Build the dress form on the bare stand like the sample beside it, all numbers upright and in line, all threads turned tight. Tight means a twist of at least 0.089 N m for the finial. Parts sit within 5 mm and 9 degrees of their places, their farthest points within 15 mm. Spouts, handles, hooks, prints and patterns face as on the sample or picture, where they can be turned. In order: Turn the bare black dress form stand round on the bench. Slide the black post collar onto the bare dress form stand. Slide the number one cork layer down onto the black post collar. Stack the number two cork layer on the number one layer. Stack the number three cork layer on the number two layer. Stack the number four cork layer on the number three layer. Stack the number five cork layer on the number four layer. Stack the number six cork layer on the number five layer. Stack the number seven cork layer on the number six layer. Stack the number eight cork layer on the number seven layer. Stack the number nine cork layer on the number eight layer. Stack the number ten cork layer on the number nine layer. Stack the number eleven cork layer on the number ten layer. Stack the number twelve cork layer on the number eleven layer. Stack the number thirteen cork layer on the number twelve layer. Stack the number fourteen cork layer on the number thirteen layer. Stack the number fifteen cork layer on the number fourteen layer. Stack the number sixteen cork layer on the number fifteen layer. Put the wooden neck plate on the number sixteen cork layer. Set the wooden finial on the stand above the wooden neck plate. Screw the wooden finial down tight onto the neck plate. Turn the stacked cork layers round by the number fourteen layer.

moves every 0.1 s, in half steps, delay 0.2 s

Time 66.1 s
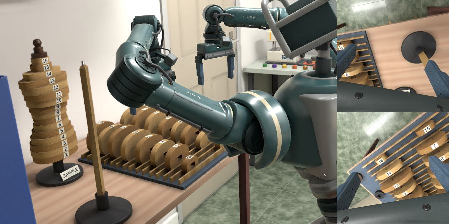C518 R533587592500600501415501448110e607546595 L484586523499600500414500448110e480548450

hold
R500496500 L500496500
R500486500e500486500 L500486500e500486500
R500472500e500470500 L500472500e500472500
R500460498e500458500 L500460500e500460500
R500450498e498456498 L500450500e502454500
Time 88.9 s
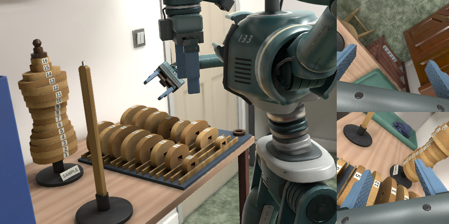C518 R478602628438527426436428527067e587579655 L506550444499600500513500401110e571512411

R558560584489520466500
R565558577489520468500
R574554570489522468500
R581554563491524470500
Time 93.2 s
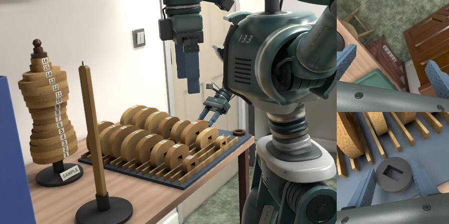C518 R522649673439561450436499577054e596575651 L506550444499600500513500401110e571512411

R460416457525494484500
R455418450529494482500
R454418446531494483500
R452420444531492483500
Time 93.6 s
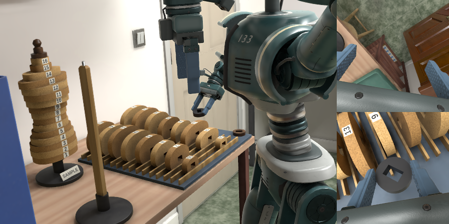C518 R516634666447574458433495574054e600555651 L506550444499600500513500401110e571512411

R450420444529492480500
R451422442527494482500e456414507
R451426438523492485500e456436507
R450428433514490488500e458458512
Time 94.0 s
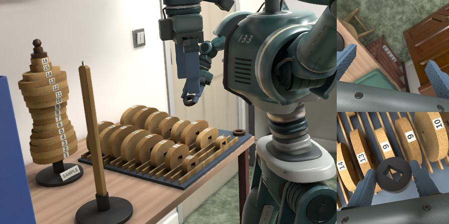C518 R506617654460588474428488569054e593534653 L506550444499600499513500401110e571512411

R449432427507488491500e452478519
R448438421499484494500
R447440415494482497500
R445442412490482498500
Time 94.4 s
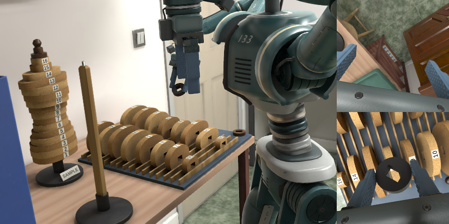C518 R496603639469593480422487561054e584528656 L506550444499600500513500401110e571512411

R445444410490482498500
R445444410488482498500
R447444411488482498500
R447442413490480500500e388564527
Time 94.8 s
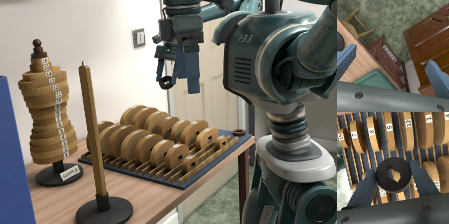C518 R486591620474592471414492551054e568533663 L506550444499600500513500401110e571512411

R447442411490480498500e365588519
R445442410488482498500
R443444410488482500500
R443444410486480502500e338598452
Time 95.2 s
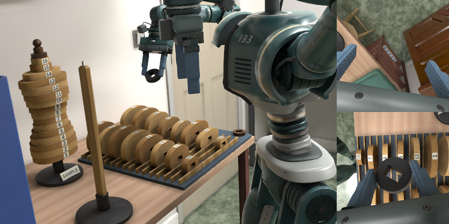C518 R476579602481590461408497539054e541550666 L506550444499600500513500401110e571512411

R442444408484480501500e354562436
R442444408480478501500
R439446409477478502500
R439446413475478504500
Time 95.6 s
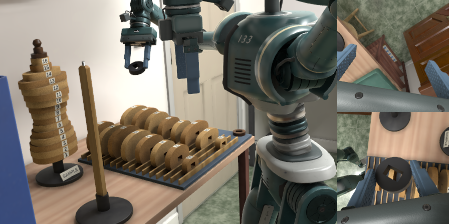C518 R464567583487585449403501526054e510565654 L506550444499600500513500401110e571512411

R437446413475478504500
R437444413473478504500
R439444413473478504500
R442448416475480504500
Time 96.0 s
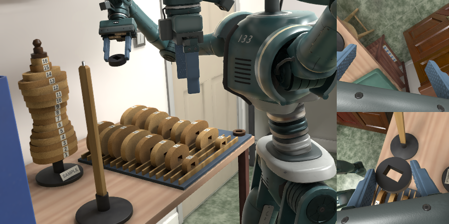C518 R451554563497573432400503507054e493565637 L506550444499600500513500401110e571512411

R448454417479480503500
R459464425481482503500
R472476437486484502500
R483488455489488502500
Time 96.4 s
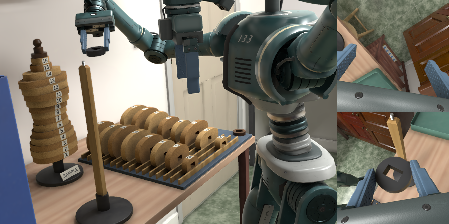C518 R441544545508562422400501491054e482561620 L506550444499600500513500401110e571512411

R492496472496492501500
R498500486
hold
hold
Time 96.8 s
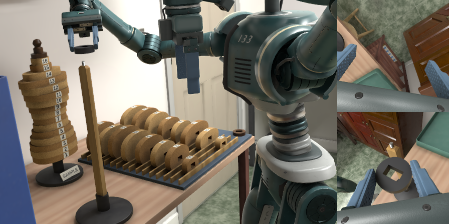C518 R438542538512559420401500485054e479560614 L506550444499600500513500401110e571512411

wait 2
R500500500
R501500496
R502502486
R505502470
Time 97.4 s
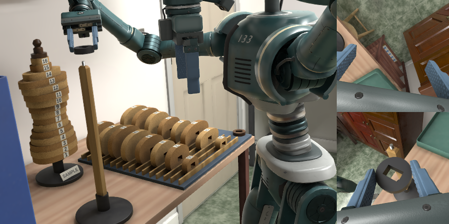C518 R438542538512559420401500485054e479560613 L506550444499600500513500401110e571512411

R506502452
R508502438500498500500
R508504435
R507504444
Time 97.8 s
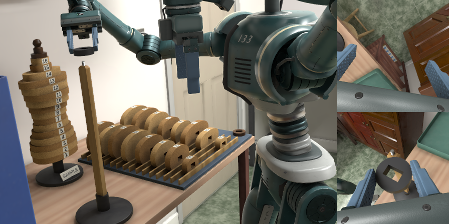C518 R439543531512559420401500485054e478560609 L506550444499600500513500401110e571512411

R504502462
R501500480
hold
hold
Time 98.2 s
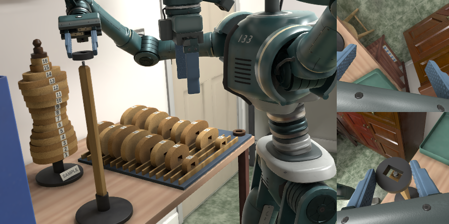C518 R441544521513559420401500484054e477560603 L506550444499600500513500401110e571512411

R502500500
hold
hold
R500502500
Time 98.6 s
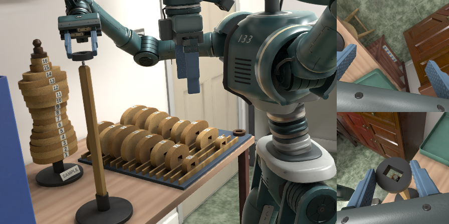C518 R441544520513559420401500484054e477560603 L506550444499600500513500401110e571512411

R500506500
R500508500
R500510500
R500510500
R500510500
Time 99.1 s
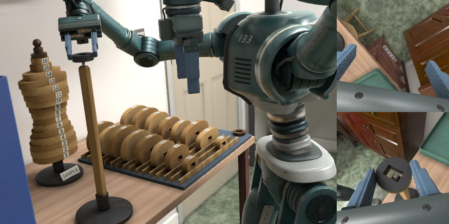C518 R441545520513559420401500484054e477561604 L506550444499600500513500401110e571512411

R500510502
R500510502
R500510500
R500510500
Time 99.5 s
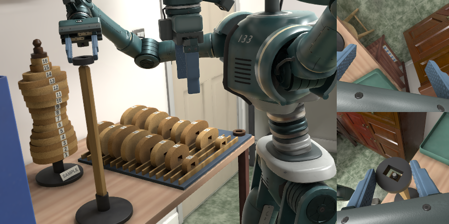C518 R441547520513559420401500484054e477563604 L506550444499600500513500401110e571512411

R500510500
R500510500
hold
R500504500500498500500
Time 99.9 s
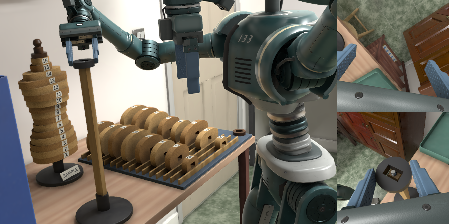C518 R441549520513559420401500484054e477564605 L506550444499600500513500401110e571512411

hold
hold
hold
R502512502
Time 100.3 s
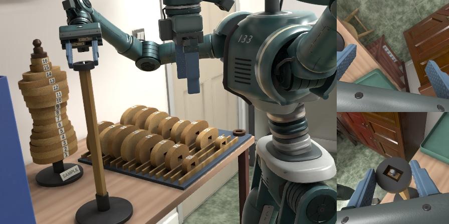C518 R441550520513559420401500484054e477565605 L506550444499600500513500401110e571512411

R502530502
R502558502
R502578502500500500500e515544523
R502594502
R502600502
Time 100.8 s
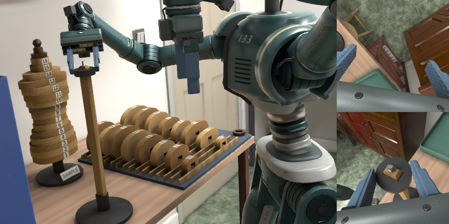C518 R441558520513559420401500484054e479571607 L506550444499600500513500401110e571512411

R504604503
R504604503
R503604505
R503602505
